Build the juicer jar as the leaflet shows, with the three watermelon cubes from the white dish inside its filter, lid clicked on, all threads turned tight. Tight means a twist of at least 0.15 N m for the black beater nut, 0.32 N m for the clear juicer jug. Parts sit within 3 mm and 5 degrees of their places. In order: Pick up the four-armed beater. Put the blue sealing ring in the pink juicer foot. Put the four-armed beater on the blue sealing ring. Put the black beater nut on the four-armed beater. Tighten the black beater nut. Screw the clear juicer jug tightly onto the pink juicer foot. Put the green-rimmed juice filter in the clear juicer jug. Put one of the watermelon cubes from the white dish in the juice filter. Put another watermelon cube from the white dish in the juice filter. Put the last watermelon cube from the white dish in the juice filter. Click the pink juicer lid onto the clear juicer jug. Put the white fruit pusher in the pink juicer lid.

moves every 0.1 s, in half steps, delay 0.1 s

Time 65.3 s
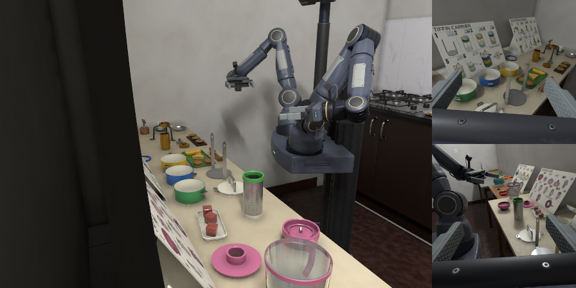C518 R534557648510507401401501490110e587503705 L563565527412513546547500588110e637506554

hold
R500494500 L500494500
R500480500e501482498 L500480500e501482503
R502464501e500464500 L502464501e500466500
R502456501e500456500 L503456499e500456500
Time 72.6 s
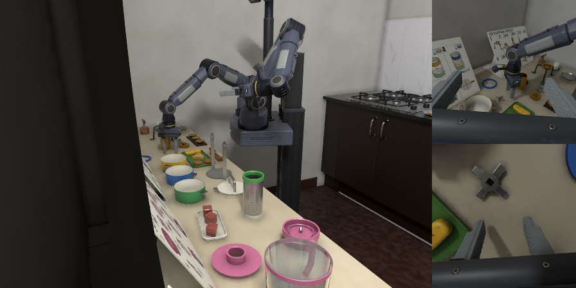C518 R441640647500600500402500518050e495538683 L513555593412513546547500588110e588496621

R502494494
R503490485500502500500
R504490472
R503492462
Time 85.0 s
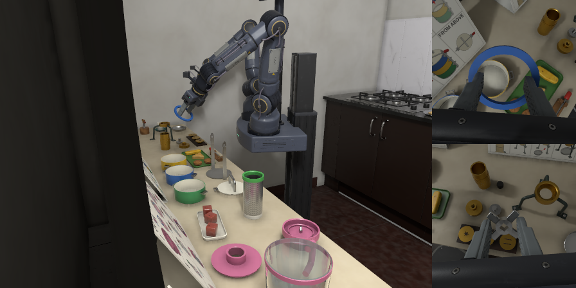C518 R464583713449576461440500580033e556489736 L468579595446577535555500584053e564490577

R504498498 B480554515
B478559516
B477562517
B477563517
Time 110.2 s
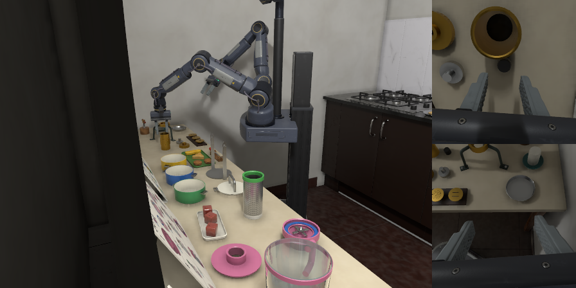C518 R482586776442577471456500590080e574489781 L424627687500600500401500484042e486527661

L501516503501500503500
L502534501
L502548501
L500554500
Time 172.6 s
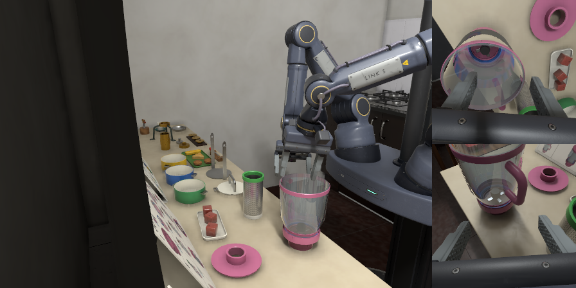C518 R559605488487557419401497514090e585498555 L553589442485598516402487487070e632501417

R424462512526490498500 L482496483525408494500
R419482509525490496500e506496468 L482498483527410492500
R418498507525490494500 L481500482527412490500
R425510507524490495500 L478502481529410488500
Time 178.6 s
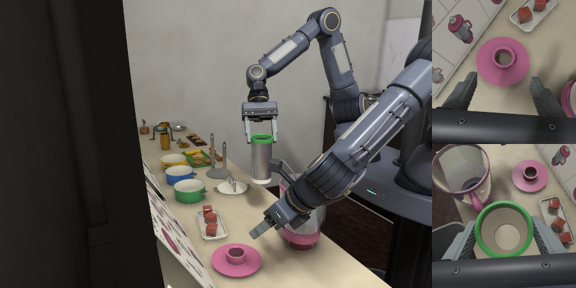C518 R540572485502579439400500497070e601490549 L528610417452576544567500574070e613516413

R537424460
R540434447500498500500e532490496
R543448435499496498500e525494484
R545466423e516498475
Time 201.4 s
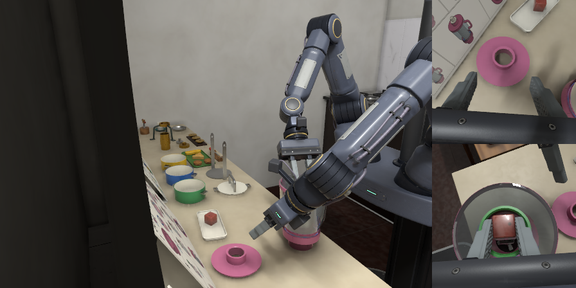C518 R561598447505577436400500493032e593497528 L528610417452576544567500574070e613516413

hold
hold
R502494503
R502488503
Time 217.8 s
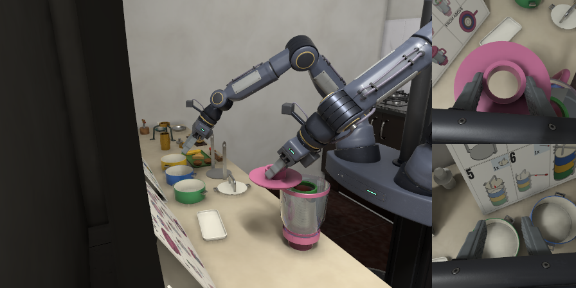C518 R470600534437578497494500600046e574514521 L546585444451576542566501575053e636494427

L581512534
L569516528
L551516521
L534512515
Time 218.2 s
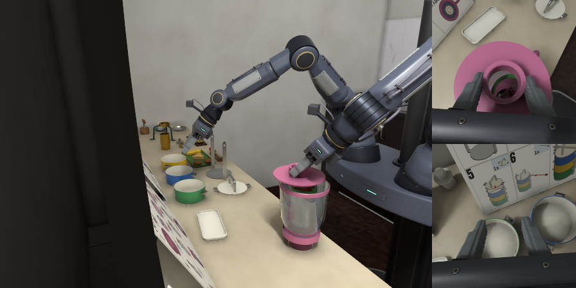C518 R470600534437578497494500600046e574514521 L558588449451576543566501575053e646491427

L518504507
hold
hold
hold
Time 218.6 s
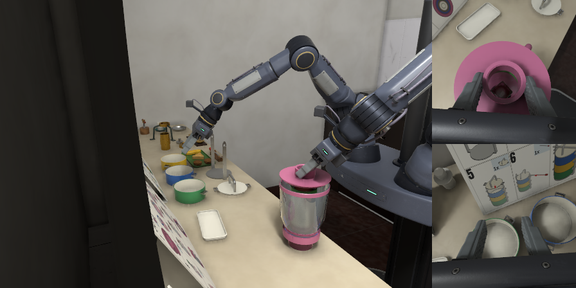C518 R470600533437578497494500600046e574514521 L560589450451576543566500575053e647491427

L501504502500498500500
L501510502
L501516502
L500520500
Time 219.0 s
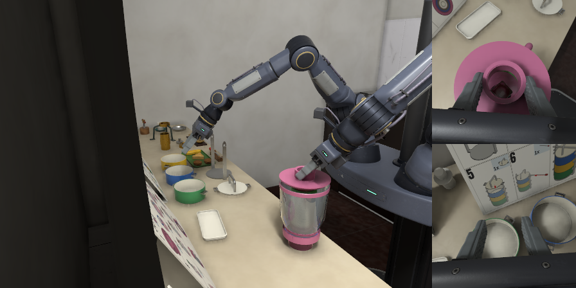C518 R470600534437578497494500600046e574514521 L560591450451576542566500575053e646492427

L500520500
L503518500
L503514500
L501520502
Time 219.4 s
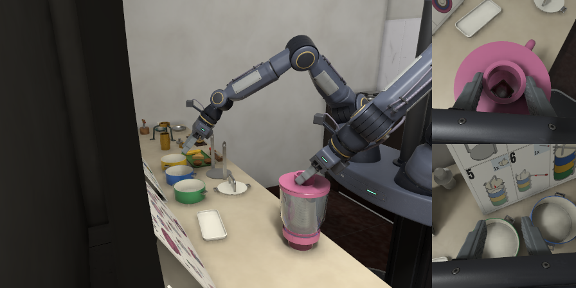C518 R471599534437578497494500600046e574514521 L560594450450576543566500575053e644493425

hold
hold
L501514502
R500498500 L501510502
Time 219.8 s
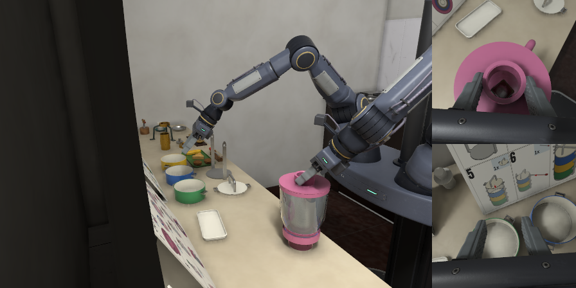C518 R470600534437578497494500600046e573514521 L560594450450575543566500576053e643493425

L501504502
L501496502
L502492503
L502490503
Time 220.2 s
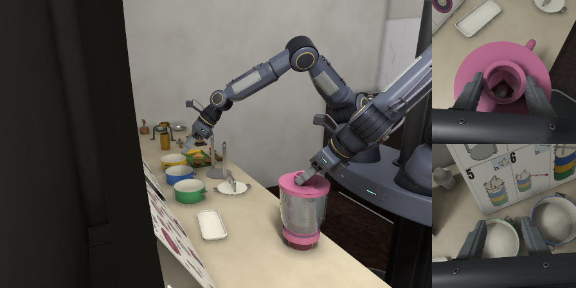C518 R470600533437578497494500600046e574514521 L560594450451577542566500575053e644493426

L503488500
hold
hold
hold
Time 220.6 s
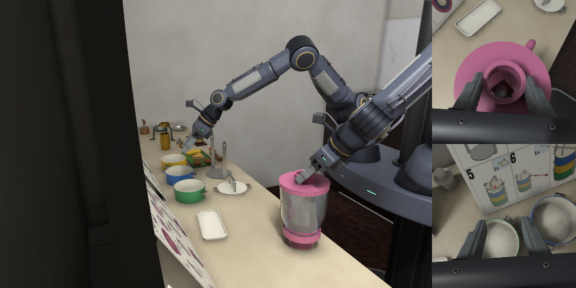C518 R470599533437578497494500600046e574514521 L560593450451577542566500575053e644492426

L503498500
L503500500
L503502500
L503502500500500500513
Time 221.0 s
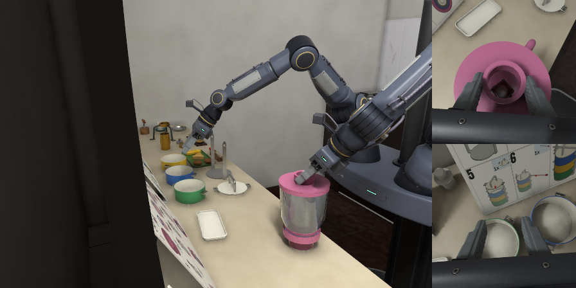C518 R470599533437578497494500600046e574514521 L560594450451577542566500575053e644492426

hold
hold
hold
hold
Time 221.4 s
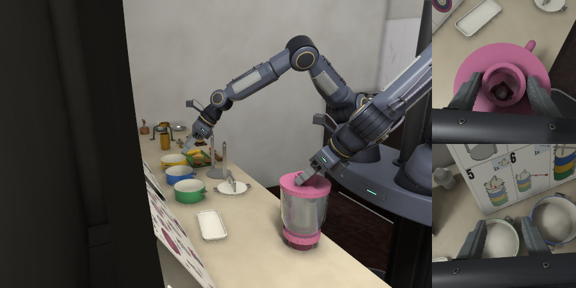C518 R470600533437578497494500600046e574514521 L560594450451576542566500575066e644492426

hold
hold
L503494500
L504486499
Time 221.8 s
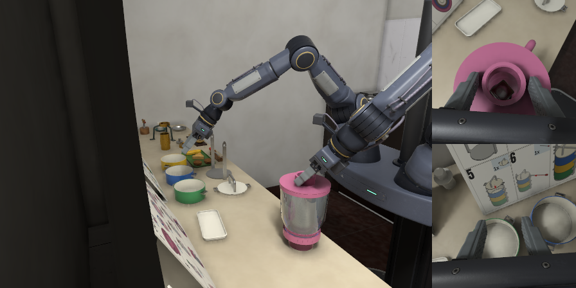C518 R470600533437578497494500600046e574514521 L560593450451577542566500575066e644492426

L506474495
L511466492
L518464481
L526468471
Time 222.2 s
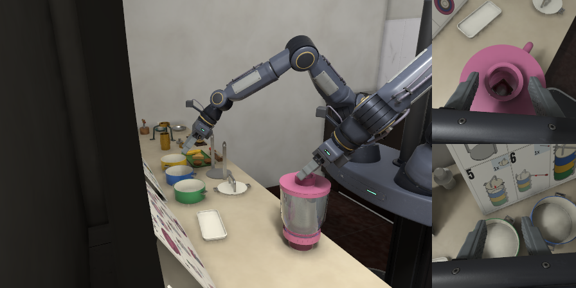C518 R470600533437578497494500600046e574514521 L562587447451577542566500575066e650491427

L537476452
L545486436500500500514
L553492425
L555496421
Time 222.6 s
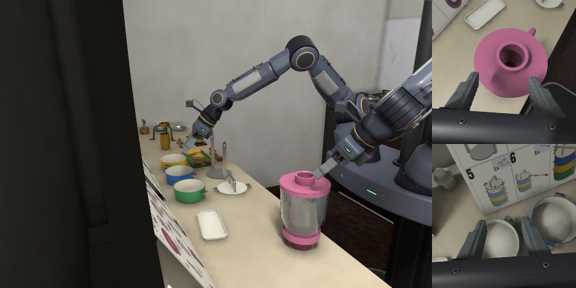C518 R470600533437578497494500600046e574514521 L573583432451576542566500576072e660490426

L560498417
L558498421
L550498430
L543498437
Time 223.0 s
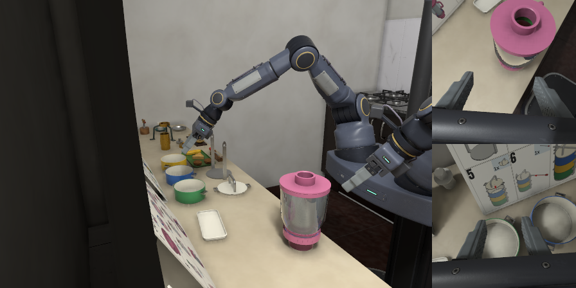C518 R470599533437578497494500600046e574514521 L584583415451576542566500576080e664490425

L531498459
L519498476
L510500490
hold
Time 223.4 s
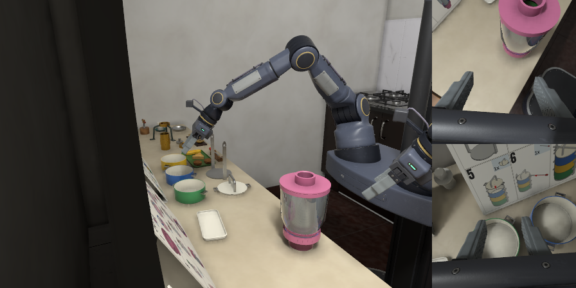C518 R470600533437578497494500600046e574514521 L588583410451576542566500575080e665490425

hold
hold
L501498502 B503498505
B513494519
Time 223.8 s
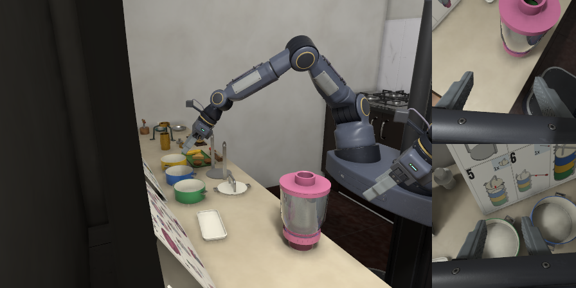C518 R469599531437578496493500600046e573514521 L588583410451576542565500576080e664490425

B525488536
B535484549
B539483554
B536484551
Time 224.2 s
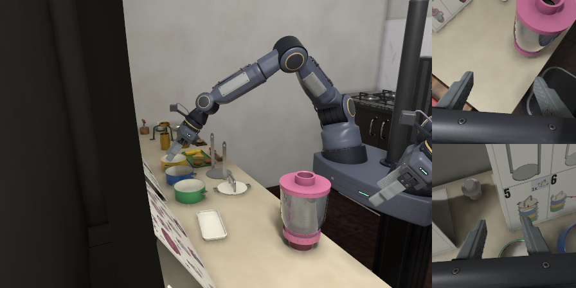C518 R453600508438578488480500598046e557515510 L586583402446577535554500584080e660490427

B527487540
B516493524
hold
hold
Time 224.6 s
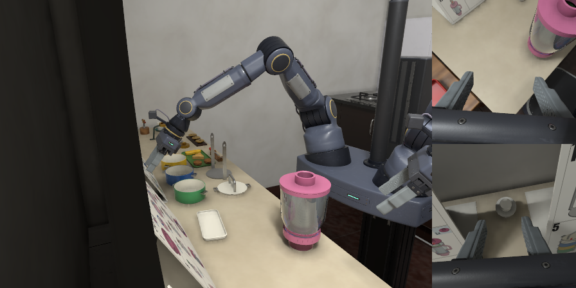C518 R446599492439578483473500596046e549514502 L587583397443576531548500588080e659490428

hold
hold
hold
hold
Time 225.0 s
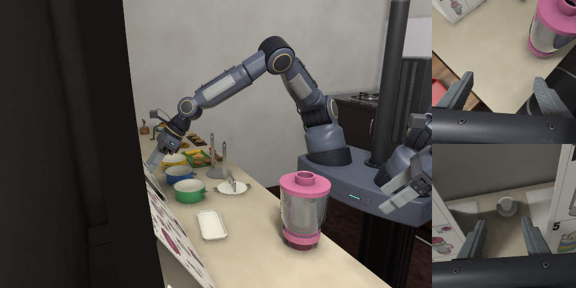C518 R446600492439578483473500596046e549514502 L587583397443576531548500588080e659490428

hold
R496506502
R488516499
R477532497
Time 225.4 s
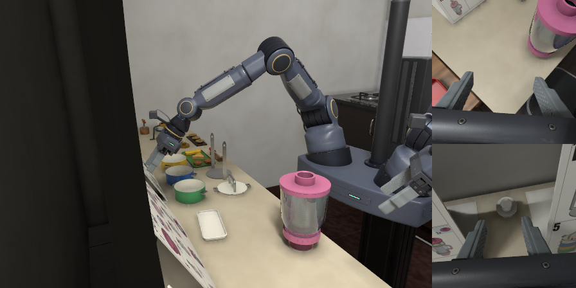C518 R444602492439578483473500596046e548516502 L587583397443576531548500588080e659490428

R470544496
R464554494
R462558493
R464554494
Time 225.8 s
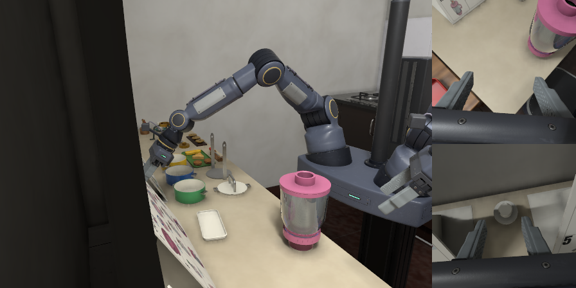C518 R436614490440578483473500596046e539526501 L587583397443576531548500588080e659490428

R469548494498502501500
R476540496
R480536496
R486524498
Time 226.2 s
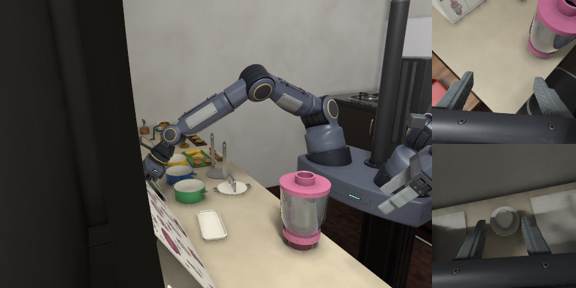C518 R430623489439578483474500597046e534536501 L587583397443576531548500588080e659490428

R492514497
R497504499
R501500502
hold
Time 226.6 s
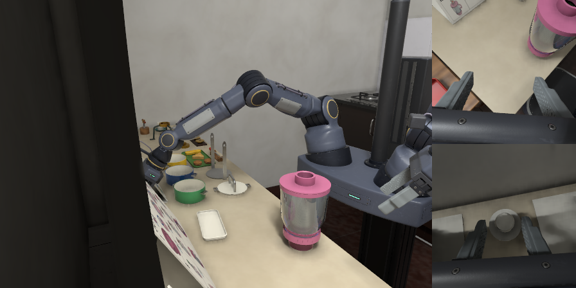C518 R429625489439578483474500597046e532539501 L587583397443576531548500588080e659490428

hold
R498502501
R497506499
R496514500
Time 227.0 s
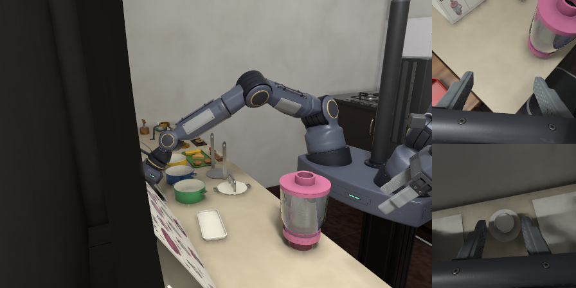C518 R429625489439578483474500597046e532540500 L587583397443576531548500588080e659490428

R493520499500498500500
R493522499
R494522501
R496516500500500500500
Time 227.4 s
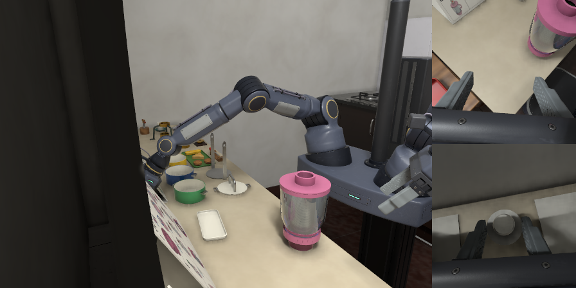C518 R427630488439578483473500596046e530544501 L587583397443576531548500588080e659490428

R498510501
hold
hold
R501498502500500500494
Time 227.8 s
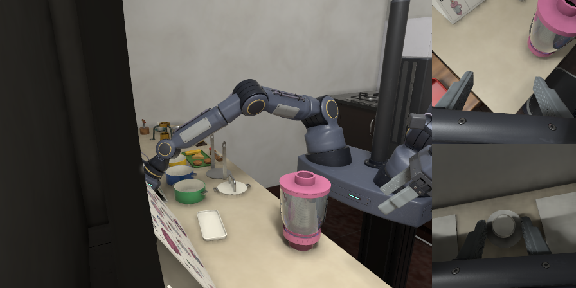C518 R427632488440578483473500596046e530546501 L587583397443576531548500588080e659490428

hold
hold
hold
R503498501500500500494
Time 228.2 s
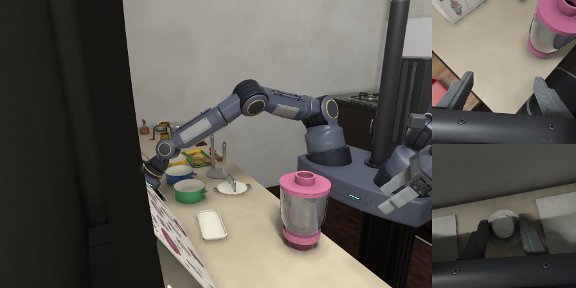C518 R427632488440578483473500596034e529546501 L587583397443576531548500588080e659490428

hold
R501498502500500500494
hold
R501498502500500500494
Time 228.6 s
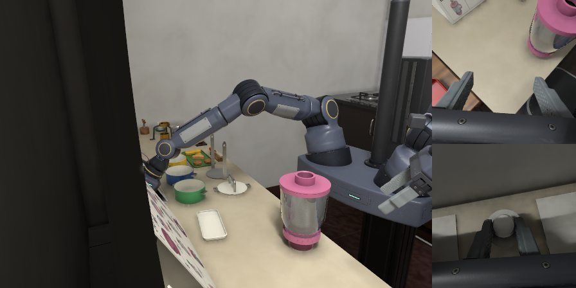C518 R427632488440578483473500596029e530546501 L587583397443576531548500588080e659490428

hold
hold
R503494501
R505486502
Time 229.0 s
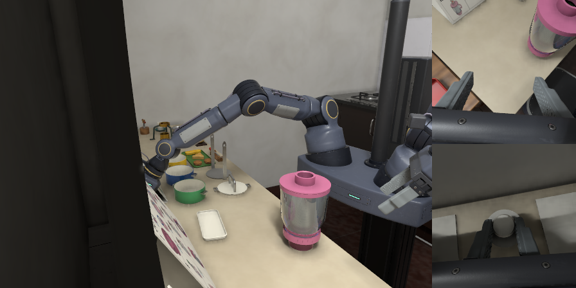C518 R427631488440578483473500596029e530546501 L587583397443576531548500588080e659490428

R515474504
R525462506
R534450511
R542442514
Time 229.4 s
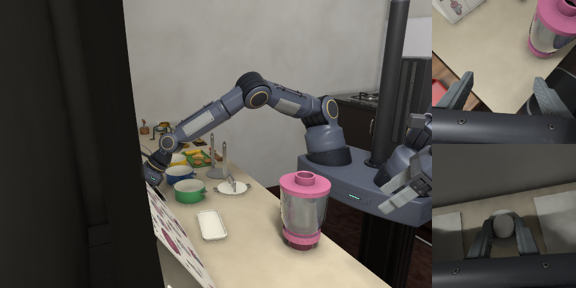C518 R431624489440578483473500596029e533536501 L587583397443576531548500588080e659490428

R546440514
R550440512
R552442509501496497500
R559446504503490497500
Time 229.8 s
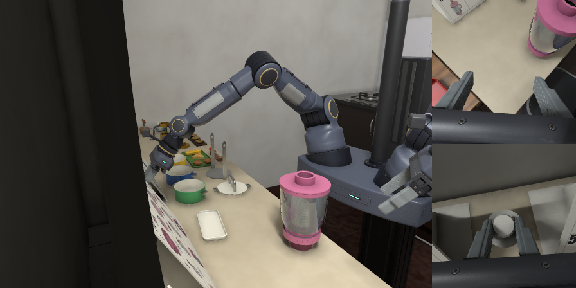C518 R443610491441579482471500596029e542521503 L587583397443576531548500588080e659490428

R567450493504482494500
R575454486506474493500
R580458479507470492500
R585460474507468492500
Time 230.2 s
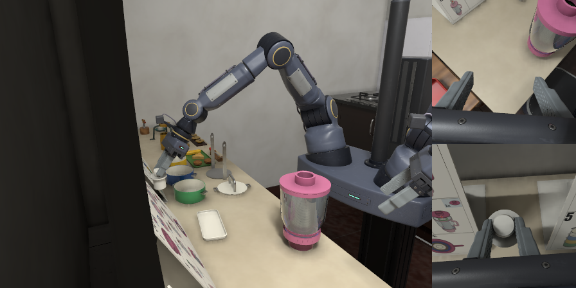C518 R460600488449582475453497588029e552508508 L587583397443576531548500588080e659490428

R584460473505466491500
R583460471505466491500
R587458469506466493500
R587458469504466494500
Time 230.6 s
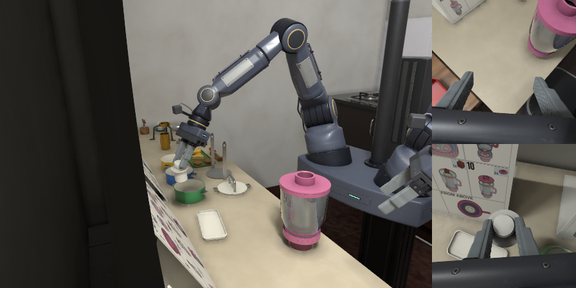C518 R476593481459585467434497575029e563498514 L587583397443576531548500588080e659490428

R587458469502464495500
R591458467501462493500
R592460467500462496500
R594460466498462496500
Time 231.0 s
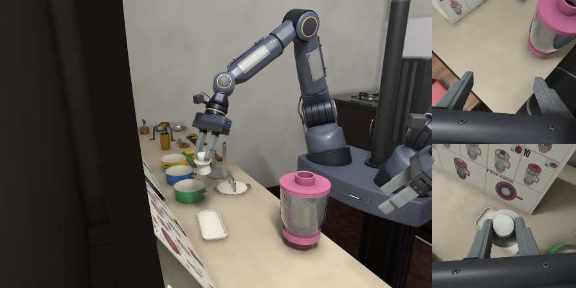C518 R498583473474587458414499552029e573491523 L587583397443576531548500588080e659490428

R594462466498462496500
R594464466498462496500
R596468465497462497500
R595472468495464498500
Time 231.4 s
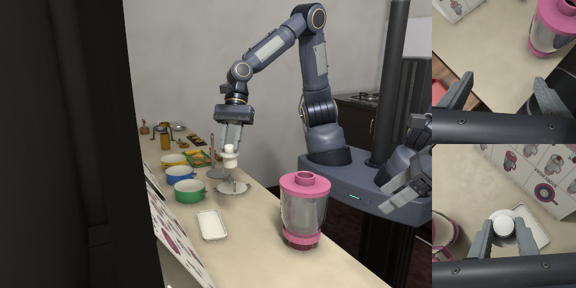C518 R516576466487586451404502529029e581487532 L587583397443576531548500588080e658490428

R595476468493466499500
R596478465493466499500
R596484465493466499500
R594490466491466500500e509498516
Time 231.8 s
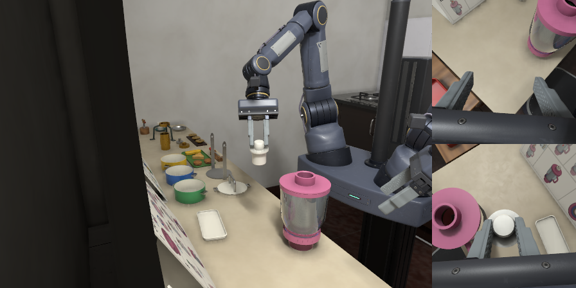C518 R539572457502583445400503500029e584486540 L587583397443576531548500588080e658490428

R591496467489466501500e507498510
R590500470489468501500
R578506473489472501500
R567510478491476500500
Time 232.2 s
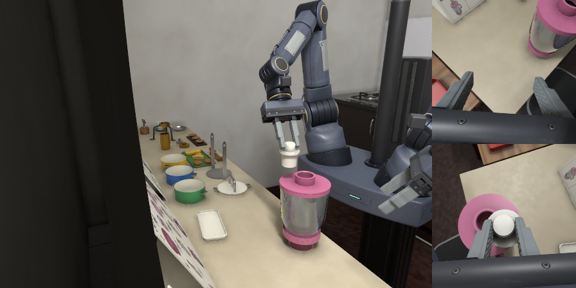C518 R555573451513580441402501479029e585486541 L587583397443576531548500588080e658490428

R543508487494484501500
R525504493496492500500
R513502499497496499500
hold
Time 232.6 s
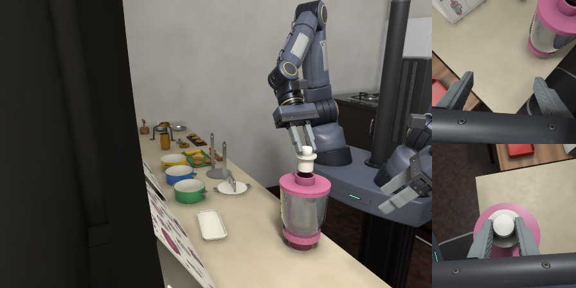C518 R562574448519578440404500471029e584486540 L587583397443576531548500588080e658490428

hold
hold
hold
hold
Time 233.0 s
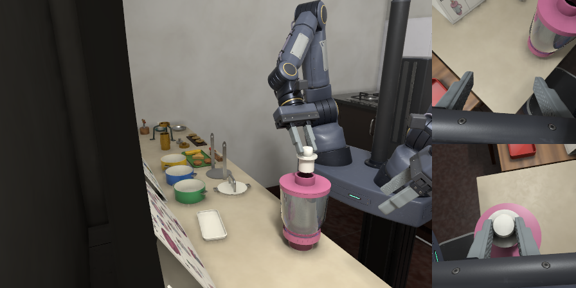C518 R562574448519578440404501471029e584486540 L587583397443576531548500588080e658490428

R500500504
hold
hold
R501498502
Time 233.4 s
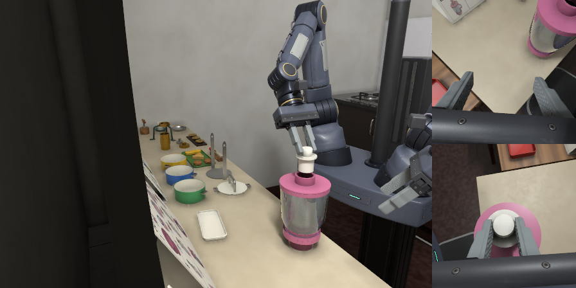C518 R562574448519578440404501471029e584486540 L587583397443576531548500588080e658490428

hold
R501500502
R501502502501500502500
R501506502
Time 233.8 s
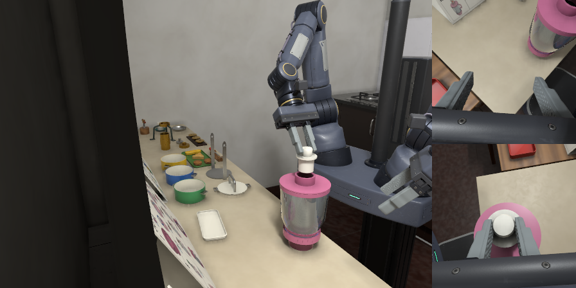C518 R561575448518578440404500471029e584486540 L587583397443576531548500588080e658490428

R501512502
R499518503
R501522502
R501528502
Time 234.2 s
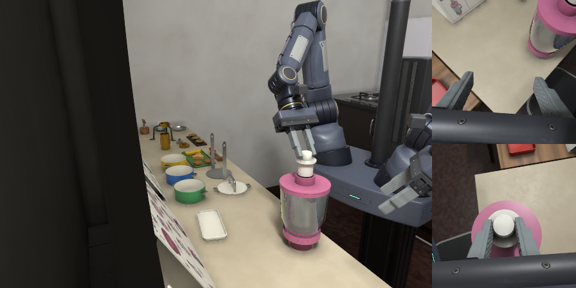C518 R561579448518578440404500471029e583486538 L587583397443576531548500588080e658490428

R501532502
R502530504
R502528504
R502522504
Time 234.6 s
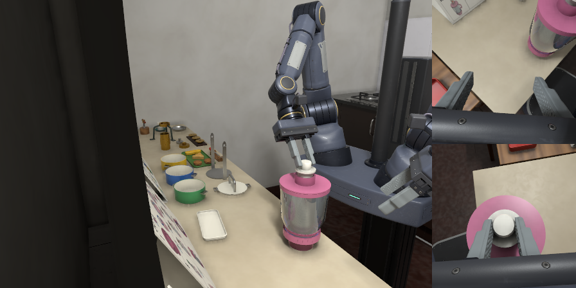C518 R561586448518578440404500471029e580487534 L587583397443576531548500588080e658490428

R501512502
R501504502
hold
hold
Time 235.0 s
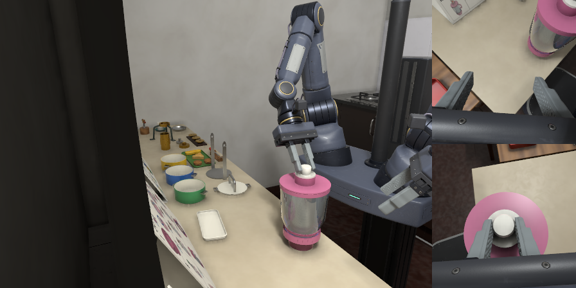C518 R561587448518578440404500471029e579487533 L587583397443576531548500588080e658490428

R501500502500500500511
hold
hold
hold
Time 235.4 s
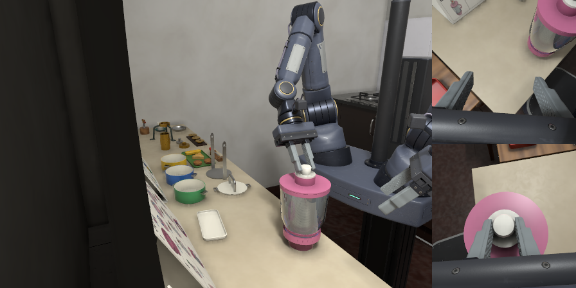C518 R561587448518578440404500471034e579487533 L587583397443576531548500588080e658490428

hold
R501498502
hold
R500492504
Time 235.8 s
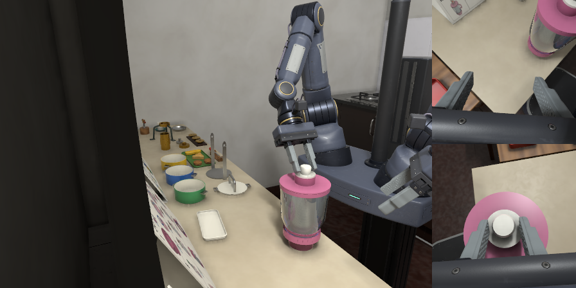C518 R561587448518578440404500471040e579487532 L587583397443576531548500588080e658490428

R500486504
R501478506500498500500
R500472509501496502500
R500470513501490502500
